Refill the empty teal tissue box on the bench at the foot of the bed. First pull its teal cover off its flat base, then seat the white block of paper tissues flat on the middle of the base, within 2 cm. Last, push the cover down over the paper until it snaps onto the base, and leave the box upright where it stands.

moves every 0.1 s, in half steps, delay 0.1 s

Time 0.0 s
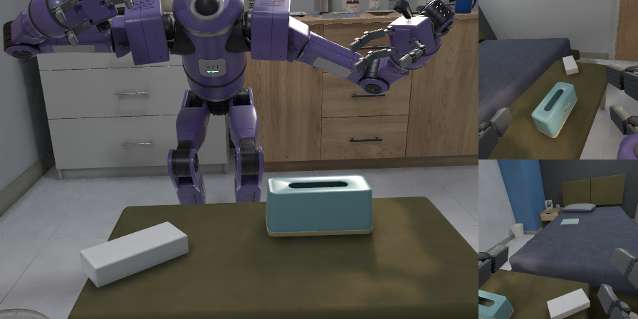C520 R426517512533517407409533473128e338535611 L580549535425536444441501581128e608576635

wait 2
Re499490504
Re497482509
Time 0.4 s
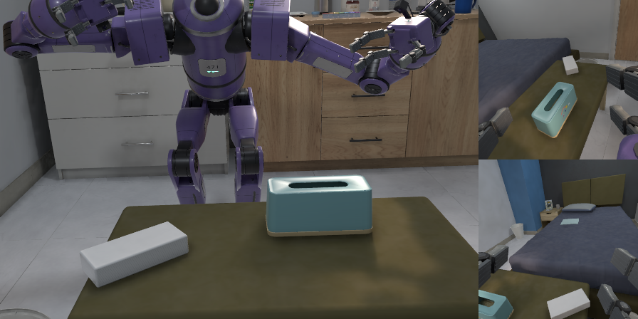C520 R426517512533517407409533473128e338535611 L580549535425536444441501581128e608576635

Re499482509
R503506491495498497500 L497502497
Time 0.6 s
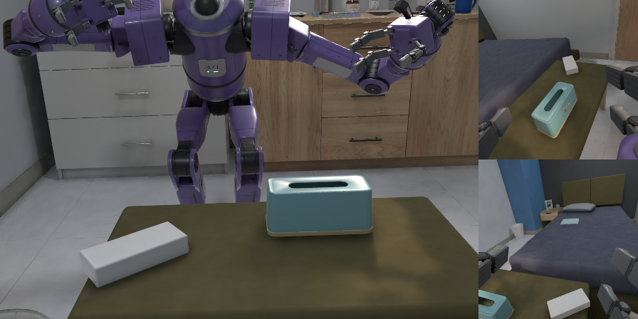C520 R426517512533517407409533473128e337533612 L580549535425536444441501581128e608576635

R510516478490496495500 L493506492501502497500
R515530462484494490500 L489512487503506495500
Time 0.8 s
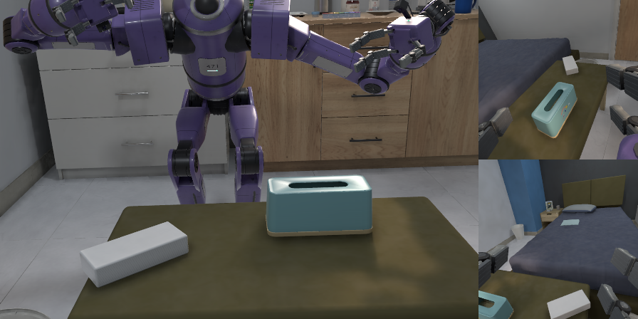C520 R426517512534515407410533472128e337532613 L580549535425536444441501581128e608576635

R522536451479492486500 L487514485502506493500
R524540450476490484500 L486516483502506493500
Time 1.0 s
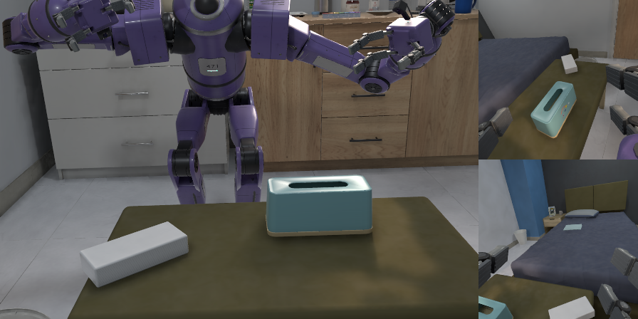C520 R428520508536509407412534469128e338533612 L579550534424537446443501582128e608575634

R523540455477490486500 L484516482502508493500
R523540455477490486500 L483516480502508493500
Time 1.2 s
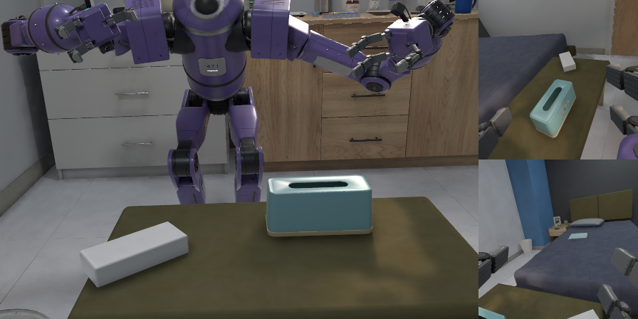C520 R430524502540498408415536462128e338535608 L578552532424540448444502583128e609574632

R528544449475490487500 L480520477504508492500
R538554442472486490500 L476526472503510491500
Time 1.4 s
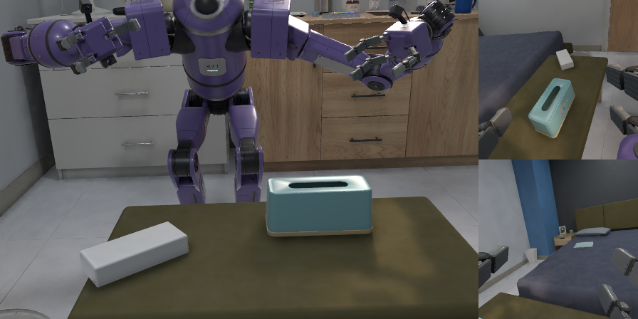C520 R433530496543485411419537455128e342554601 L575554529424543452448503585128e610571629

R546562439470484493500 L476528470503512489500
R548566441469484495500 L476528470503512489500
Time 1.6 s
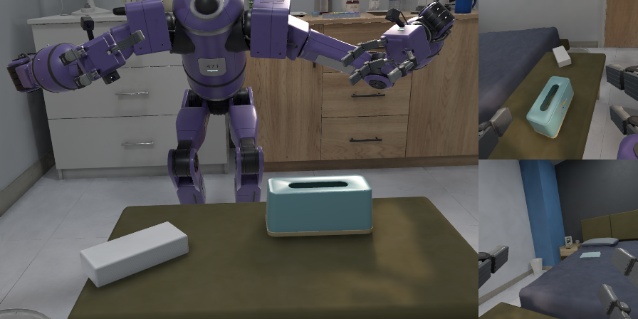C520 R438536489547474416423534446128e351575596 L572557526423547456452504588128e611569625

R550568444470484499500 L476530470503510489500
R552572446473484502500 L476532470505510488500
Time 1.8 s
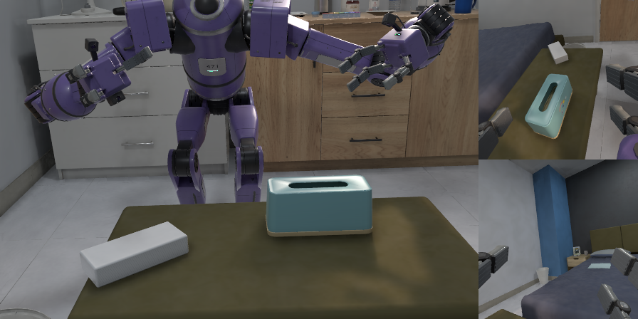C520 R444543482552464422427528438128e367595593 L570561522423551460457505590128e611567621

R558578450477484507500 L476530470505512488500
R563580459481482514500 L474530470503512491500
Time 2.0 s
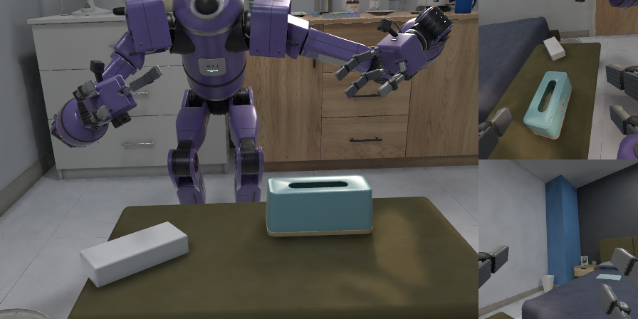C520 R449551477557458430430520431128e384608591 L567564519424555465461505592128e611563617

R564578469486482521500 L474532470503510491500
R562572478491482526500 L476532470503510489500
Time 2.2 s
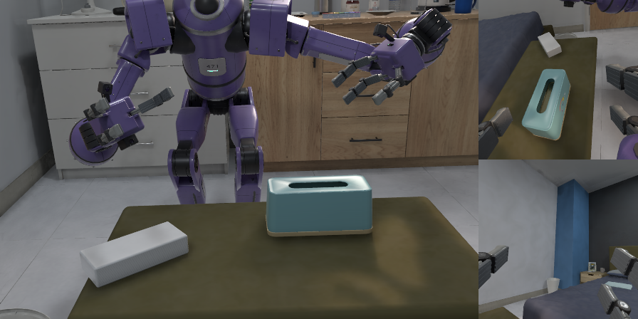C520 R455558473563457435433513427128e390611589 L565567516424557468465505593128e611562614

R560568485496480528500 L476532470503510489500
R556564491501480531500e477470459 L476532470503510489500
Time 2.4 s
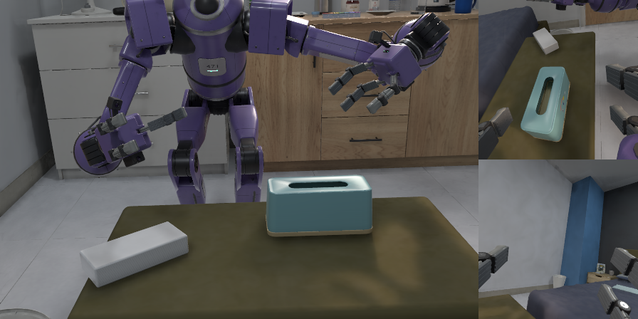C520 R464568471573462443439502421128e395609583 L561571512426562473470505595128e611559607

R552558498506482532500 L476534472503510489500
R546550506508482533500 L476534472503512489500
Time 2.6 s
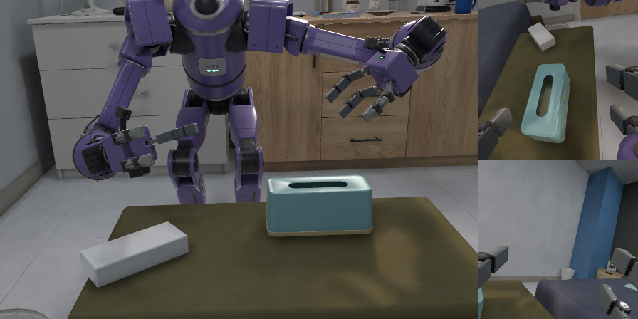C520 R468573470579468448444496417128e394608581 L559574509427564476473505596128e610558605

R542544512510482532500 L476532472503512489500
R540544513512482532500 L474532470503510491500
